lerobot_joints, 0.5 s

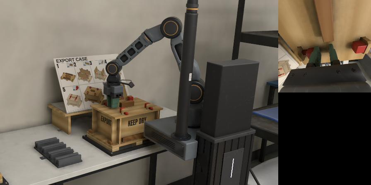R joints -46 17 117 1 45 131, 331 285 200, 0 0 -100, -100 -8 0, 26. Torso joints 548. Base. Camera -1184 1188 748, 79 -55 -26, -56 -83 5
{"j1.pos": -46.2, "j2.pos": 17.4, "j3.pos": 117.2, "j4.pos": 0.5, "j5.pos": 45.3, "j6.pos": 131.0, "grip.pos": 27, "t1.pos": 547.5, "forward.pos": 0.0, "left.pos": 0.0, "turn_left.pos": 0.0}

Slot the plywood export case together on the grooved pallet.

{"j1.pos": -44.3, "j2.pos": 19.8, "j3.pos": 113.7, "j4.pos": 0.5, "j5.pos": 46.5, "j6.pos": 129.1, "grip.pos": 27, "t1.pos": 547.5, "forward.pos": 0.2, "left.pos": 0.0, "turn_left.pos": 0.0}
